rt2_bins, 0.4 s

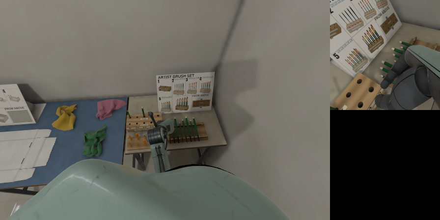R 398 351 924, 9 66 -75, 86 -43 -28, 5, tips 19 39 149, 21 74 150, 8 52 89, -13 48 80. Base. Head 40 54. Camera 86 46 1677, 45 37 -81, 64 -77 0

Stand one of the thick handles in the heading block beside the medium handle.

0 157 59 135 90 166 130 243 128 128 128 128 128 128 128 128 128 128 128 128 128 128 128 128 128
